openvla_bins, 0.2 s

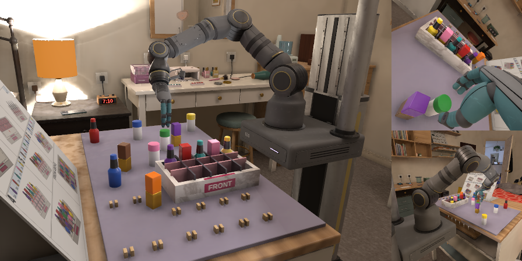R -92 -30 951, -2 95 32, 17 31 -93, 46, tips 12 10 104, 18 69 105, 4 69 105. Base. Camera 377, 2 -95 -32

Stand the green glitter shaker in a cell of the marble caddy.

128 132 129 128 128 128 147 128 128 128 128 128 128 128 128 128 128 128 128
